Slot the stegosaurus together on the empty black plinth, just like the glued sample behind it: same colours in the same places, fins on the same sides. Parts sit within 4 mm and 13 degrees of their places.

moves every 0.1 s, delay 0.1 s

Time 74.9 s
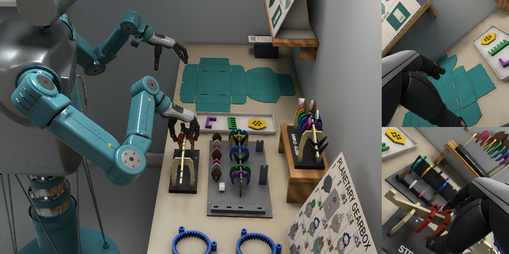C533 R497723583510600500599490495033t515513624i515579625m506544563e457701515 L482704681520598502403520489096t515512623i521394624m504394625e402711702

Rt501507500i501493500
Rt500499500i500499500
Ri500501500
Rt500499500i500501500
Rt500498500i500502500
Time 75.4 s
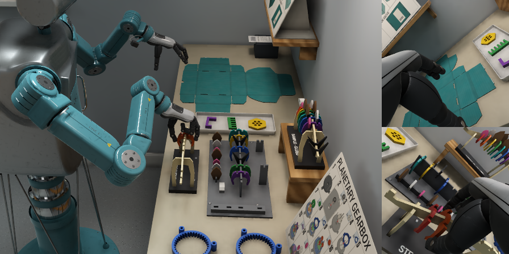C533 R497723583510600499599490495036t515511624i515581625m506544563e457701515 L482704681520598502403520489096t515512623i521394624m504394625e402711702

Rt500497500i500502500
Rt500494500i500507500m500499504
Rt500496500m500498507
Ri500504500m500499509
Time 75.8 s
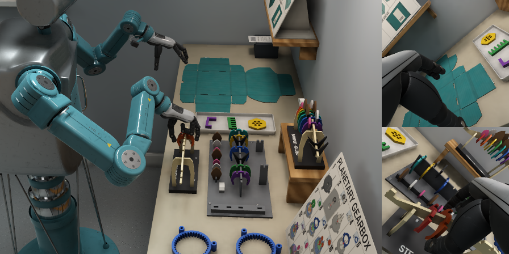C533 R497724583510600499599490495042t515507624i515586626m506544565e457701515 L482704681520598502403520489096t515512623i521394624m504394625e402711702

hold
R500495500m500501504
R500487500m500501502
R505477502t500496500i500505500
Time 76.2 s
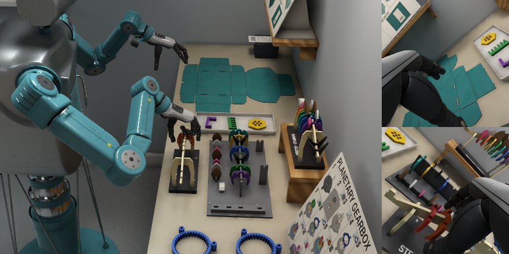C533 R497722583510600499599490495044t515506624i515588626m506543573e458701516 L482704681520598502403520489096t515512623i521394624m504394625e402711702

R514468506m500500501
R526475511
R537494516t500498500e512485517
R544510519e509490517
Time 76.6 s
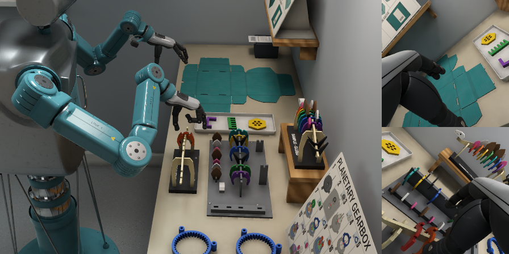C533 R507713587509600499599491495051t515502624i515592626m506543574e463695522 L482704681520598502403520489096t515512623i521394624m504394625e402711702

R546517520e507493520
R546519520
R546519519501500500500
R545519519
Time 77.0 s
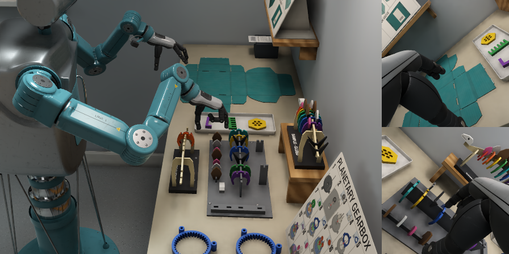C533 R527720595508600499600492495051t515501624i515592626m506543574e466691532 L482704681520598502403520489096t515512623i521394624m504394625e402711702

R545519519
R537518516
R524517510
R513512505
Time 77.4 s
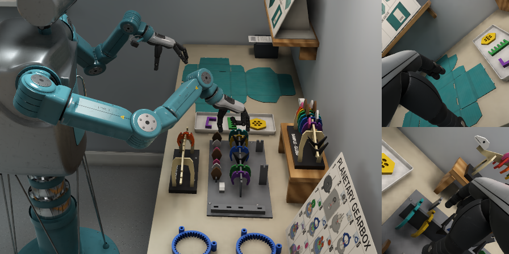C533 R542727601508600500600492495051t515501624i515592626m506543574e467687545 L482704681520598502403520489096t515512623i521394624m504394625e402711702

hold
hold
hold
R500509500
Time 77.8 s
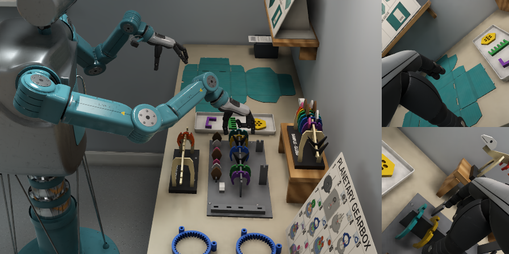C533 R543729601509600500600491495051t515501624i515592626m506543574e467687546 L482704681520598502403520489096t515512623i521394624m504394625e402711702

R500517500
R500521500
R500519500
R499513500
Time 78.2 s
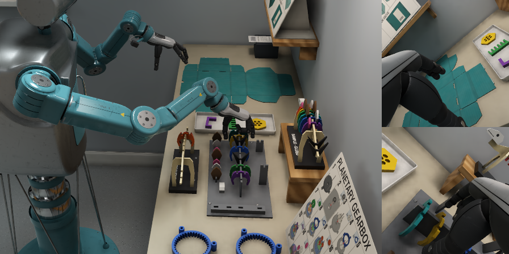C533 R543735601509600500599491495051t515501624i515592626m506543574e465690547 L482704681520598502403520489096t515512623i521394624m504394625e402711702

hold
R500500500
Rt500503500i500498500
Rt500508500i500492500
Rt500512500i500489500
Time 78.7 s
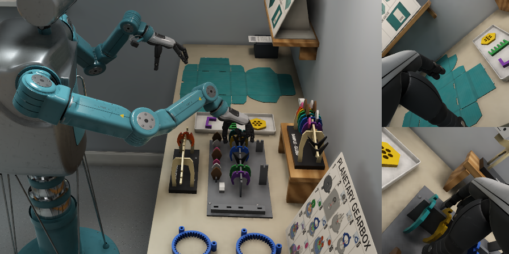C533 R543737601509600500599491495049t515503624i515591626m506543574e465690547 L482704681520598502403520489096t515512623i521394624m504394625e402711702

Rt500506500i500495500
Rt501504500i501497500
Rt501508500i501493500m500500497
Rt501513499i501488499
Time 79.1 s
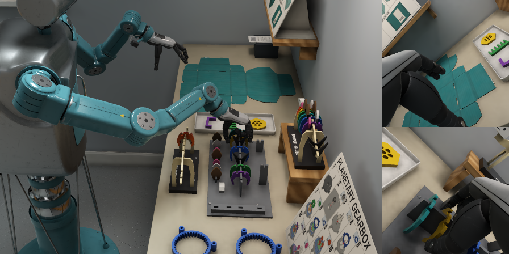C533 R543737601509600500599491495039t515510624i515584626m506543573e465690547 L482704681520598502403520489096t515512623i521394624m504394625e402711702

Rm500500497
R500499500t500514499i501487499m500500497
R500495500i501487499m500500497
R500488500m500500497
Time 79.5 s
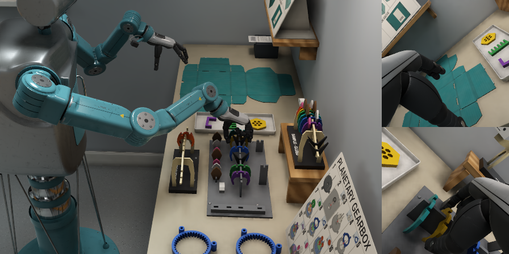C533 R543737601509600500599491495037t515511625i515583625m506544570e465690547 L482704681520598502403520489096t515512623i521394624m504394625e402711702

R501479500m500500497e505490496
R499472499e507488494
R490465494m500500497
R480462489
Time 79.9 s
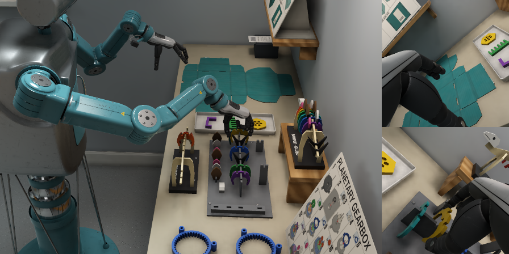C533 R542727601509600500599491495037t515511625i515583625m506544566e467687543 L482704681520598502403520489096t515512623i521394624m504394625e402711702

R469467483
R460474478m500501498
R456479476
R456480475e497505469
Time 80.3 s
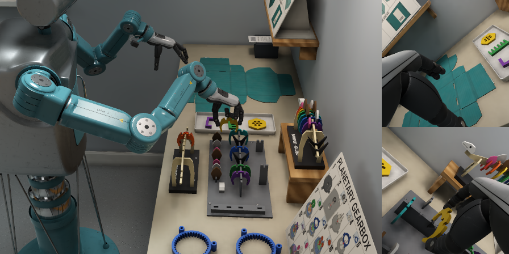C533 R526713593510600500599490495037t515511625i515583625m506544563e467690530 L482704681520598502403520489096t515512623i521394624m504394625e402711702

R455480476e497502472
R455481476
R455483475
R457490476e495499477
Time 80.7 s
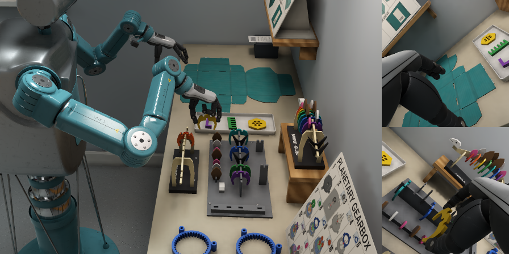C533 R507705583510600500599490495037t515511625i515583625m506545563e464691519 L482704681520598502403520489096t515512623i521394624m504394625e402711702

R466511482e493501476
R478531488e489510479
R490536494t502514499e488514487
R497527498
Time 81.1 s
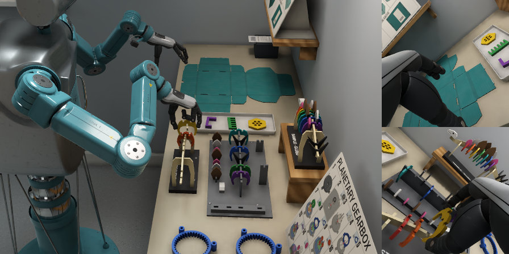C533 R497712577509600500599491495037t515511625i515583625m506545563e460694510 L482704681520598502403520489096t515512623i521394624m504394625e402711702

R500514500
hold
hold
hold
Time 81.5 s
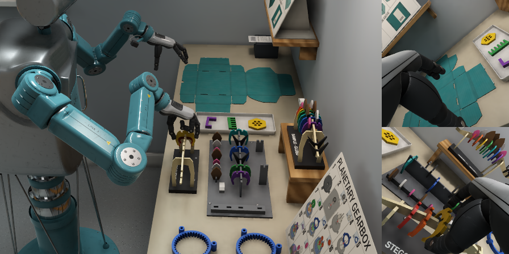C533 R497717577509600500599491495037t516511625i515583625m506545563e459696510 L482704681520598502403520489096t515512623i521394624m504394625e402711702

R499501500498500500500
R499503500497500500500
R500505501
R500506500
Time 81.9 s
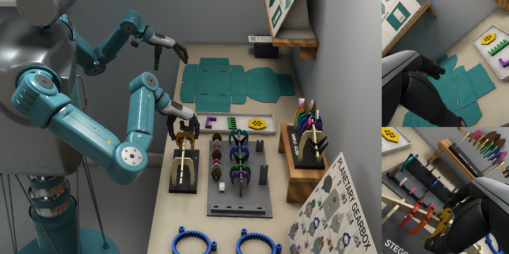C533 R497718577509600497599491495037t516511625i515583625m506545563e459696511 L482704681520598502403520489096t515512623i521394624m504394625e402711702

R500506500
R500506500
R500506500
R500506500
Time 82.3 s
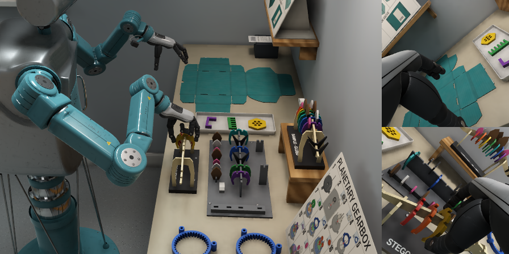C533 R497721577509600497599491495037t516511625i515583625m506545563e458697510 L482704681520598502403520489096t515512623i521394624m504394625e402711702

hold
hold
hold
Rt500507500i500493500
Rt500499500i500499500
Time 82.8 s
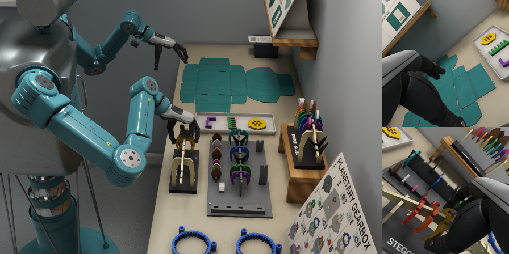C533 R497722577509600497599491495038t516511625i515583625m506545563e458697510 L482704681520598502403520489096t515512623i521394624m504394625e402711702

Ri500501500
Rt500499500i500502500
Rt500498500i500502500
Rt500497500i500502500
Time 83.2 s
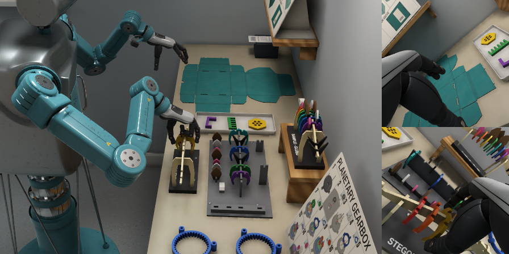C533 R497722577509600497599491495042t516508625i515586625m506545563e458697510 L482704681520598502403520489096t515512623i521394624m504394625e402711702

Rt500494500i500505500m500499504
Rm500498507
Rm500498507
Rm500500506
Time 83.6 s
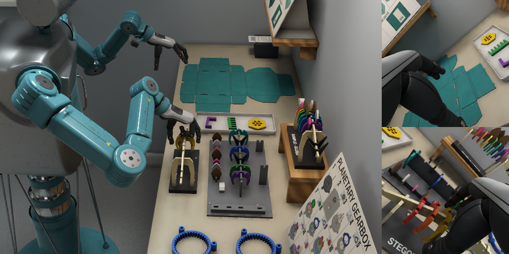C533 R497722577509600497599491495048t516503625i515590625m506543569e458697510 L482704681520598502403520489096t515512623i521394624m504394625e402711702

R500495500m500501505
R500486500
R504474498t499496500i500504500
R512463496
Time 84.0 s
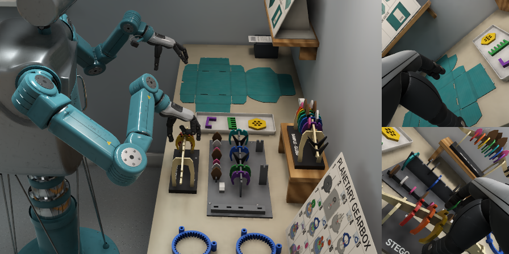C533 R498714577509600497599491495052t515501625i515593625m506543574e460695511 L482704681520598502403520489096t515512623i521394624m504394625e402711702

R524470491t500497500
R537491485e503486488
R546509481501500500500e498492483
R549517480
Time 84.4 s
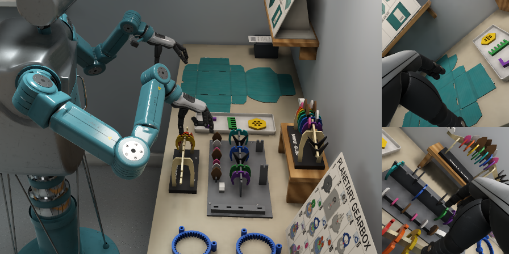C533 R511710571508600498600492495054t515499625i515594625m506544574e462689508 L482704681520598502403520489096t515512623i521394624m504394625e402711702

R549520480
R549521481501500499500
R548522481
R545524482501500499500
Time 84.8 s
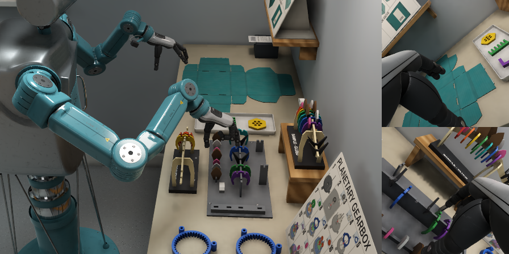C533 R531719563508600499600492495054t515499625i515594625m506544574e461689506 L482704681520598502403520489096t515512623i521394624m504394625e402711702

R535525486
R519525492
R507519497
R502510500
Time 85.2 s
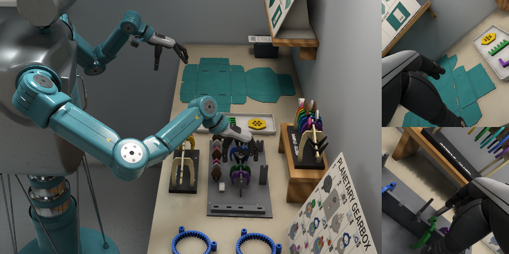C533 R541728559509600499600491495055t515499625i515594625m506544574e461691508 L482704681520598502403520489096t515512623i521394624m504394625e402711702

hold
hold
hold
R500508499
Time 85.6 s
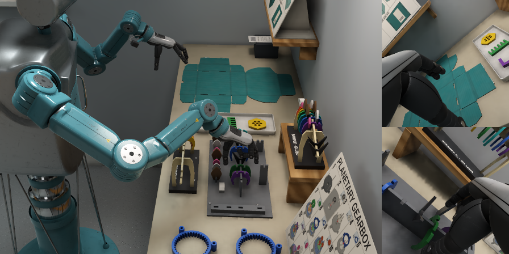C533 R541729559509600499599491495055t515499625i515594625m506544574e461691508 L482704681520598502403520489096t515512623i521394624m504394625e402711702

R500516499e498503499
R499521500
R500518500
R500512500
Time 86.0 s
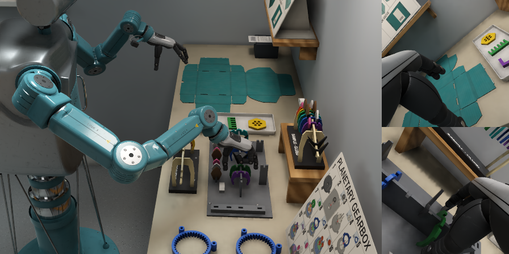C533 R541737559509600499599491495055t515499625i515594625m506544574e460694508 L482704681520598502403520489096t515512623i521394624m504394625e402711702

hold
hold
Rt500501500i500498500
Rt500507500i500492500
Rt500510500i500488500
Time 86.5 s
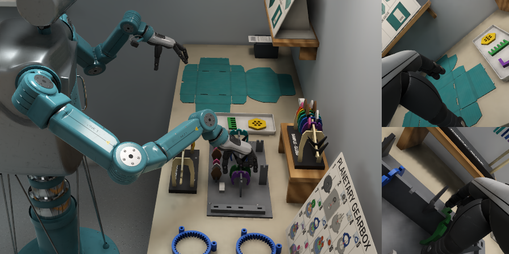C533 R541737559509600499599491495048t515503625i515589626m506544574e460694508 L482704681520598502403520489096t515512623i521394624m504394625e402711702

Rt500510500i500490500
Rt500503500i500496500
Rt500501500
Rt500505500i501492500m500500498
Rt500511500i501487500m500500497
Rt500512499i501487499m500500497
